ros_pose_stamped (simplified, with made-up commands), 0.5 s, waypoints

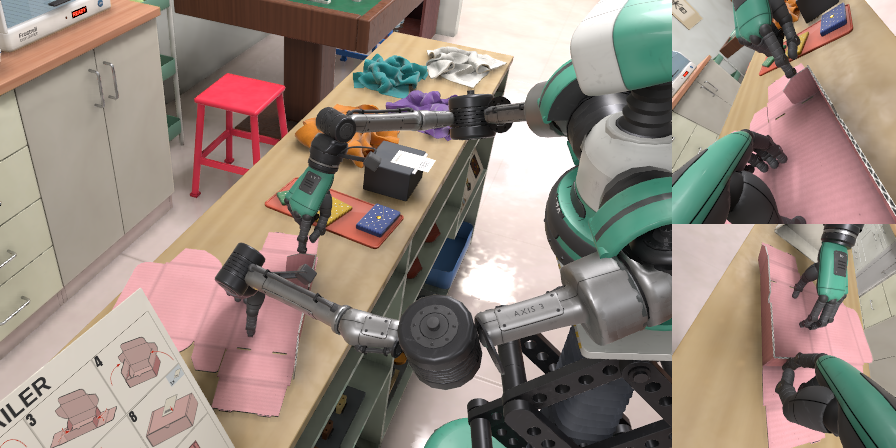R 508 -177 63, -15 -21 -97, 56 79 -25, 0, tips 33 78 95, 28 108 122, 5 40 64, -10 38 59, -22 37 55. L 602 22 17, 2 0 -100, -18 98 -1, 65, tips 13 -8 124, 20 -87 125, 4 -88 125, -12 -90 122, -27 -92 108. Base. Camera 410 885 873, 5 -80 -59, -99 -10 5
right_pose: {position: {x: 0.5080, y: -0.1773, z: 0.0627}, orientation: {x: -0.302, y: -0.945, z: 0.123, w: 0.038}}
right_gripper: {position: 0.0000}
right_thumb: {thumb_x: 0.0328, thumb_y: 0.0783, thumb_z: 0.0950}
right_index: {index_x: 0.0281, index_y: 0.1084, index_z: 0.1216}
right_middle: {middle_x: 0.0054, middle_y: 0.0403, middle_z: 0.0638}
right_ring: {ring_x: -0.0100, ring_y: 0.0377, ring_z: 0.0589}
right_little: {little_x: -0.0223, little_y: 0.0375, little_z: 0.0547}
left_pose: {position: {x: 0.6016, y: 0.0223, z: 0.0168}, orientation: {x: -0.088, y: 0.996, z: -0.002, w: 0.009}}
left_gripper: {position: 0.0646}
left_thumb: {thumb_x: 0.0134, thumb_y: -0.0076, thumb_z: 0.1237}
left_index: {index_x: 0.0201, index_y: -0.0866, index_z: 0.1251}
left_middle: {middle_x: 0.0041, middle_y: -0.0878, middle_z: 0.1249}
left_ring: {ring_x: -0.0124, ring_y: -0.0900, ring_z: 0.1216}
left_little: {little_x: -0.0273, little_y: -0.0918, little_z: 0.1083}
base: {forward: 0.0000, left: 0.0000, turn_left: 0.000}

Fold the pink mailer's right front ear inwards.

right_pose: {position: {x: 0.4963, y: -0.1359, z: 0.0564}, orientation: {x: -0.302, y: -0.945, z: 0.121, w: 0.044}}
right_thumb: {thumb_x: 0.0333, thumb_y: 0.0777, thumb_z: 0.0954}
right_index: {index_x: 0.0284, index_y: 0.1111, index_z: 0.1207}
right_middle: {middle_x: 0.0054, middle_y: 0.0407, middle_z: 0.0643}
right_ring: {ring_x: -0.0100, ring_y: 0.0376, ring_z: 0.0581}
right_little: {little_x: -0.0214, little_y: 0.0373, little_z: 0.0552}
left_pose: {position: {x: 0.5993, y: 0.0265, z: -0.0036}, orientation: {x: -0.088, y: 0.996, z: 0.006, w: 0.002}}
left_gripper: {position: 0.0687}
left_thumb: {thumb_x: 0.0150, thumb_y: -0.0052, thumb_z: 0.1241}
left_index: {index_x: 0.0212, index_y: -0.0880, index_z: 0.1259}
left_middle: {middle_x: 0.0036, middle_y: -0.0889, middle_z: 0.1249}
left_ring: {ring_x: -0.0124, ring_y: -0.0899, ring_z: 0.1216}
left_little: {little_x: -0.0273, little_y: -0.0919, little_z: 0.1085}
base: {forward: -0.0002, left: 0.0000, turn_left: 0.000}
